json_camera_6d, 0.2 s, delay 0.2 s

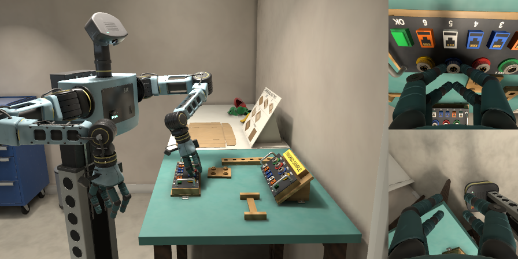R -235 222 933, 3 97 26, -85 -11 51, 38, tips 18 -27 131, 19 27 131, -19 26 131, -19 -26 131. L 6 165 1331, 35 91 24, 1 -26 97, 20, tips 19 18 131, 19 -18 131, -19 -8 128, -19 6 128. Base. Camera 561, -3 -97 -26
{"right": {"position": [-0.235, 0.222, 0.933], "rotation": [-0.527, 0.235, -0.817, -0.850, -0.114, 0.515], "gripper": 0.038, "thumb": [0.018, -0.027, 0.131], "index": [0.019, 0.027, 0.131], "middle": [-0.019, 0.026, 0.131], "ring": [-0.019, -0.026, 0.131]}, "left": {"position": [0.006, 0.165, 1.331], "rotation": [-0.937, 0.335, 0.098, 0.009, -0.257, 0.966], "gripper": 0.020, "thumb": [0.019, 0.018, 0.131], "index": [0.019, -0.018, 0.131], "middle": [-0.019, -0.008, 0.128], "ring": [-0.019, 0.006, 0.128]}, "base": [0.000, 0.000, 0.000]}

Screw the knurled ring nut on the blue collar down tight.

{"right": {"position": [-0.235, 0.222, 0.933], "rotation": [-0.527, 0.234, -0.817, -0.850, -0.113, 0.515], "gripper": 0.038, "thumb": [0.018, -0.027, 0.131], "index": [0.019, 0.028, 0.131], "middle": [-0.019, 0.027, 0.131], "ring": [-0.019, -0.026, 0.131]}, "left": {"position": [0.006, 0.167, 1.328], "rotation": [-0.898, 0.275, 0.344, 0.276, -0.256, 0.926], "gripper": 0.031, "thumb": [0.019, 0.024, 0.130], "index": [0.019, -0.023, 0.131], "middle": [-0.019, -0.013, 0.127], "ring": [-0.019, 0.012, 0.128]}, "base": [0.000, 0.000, 0.000]}
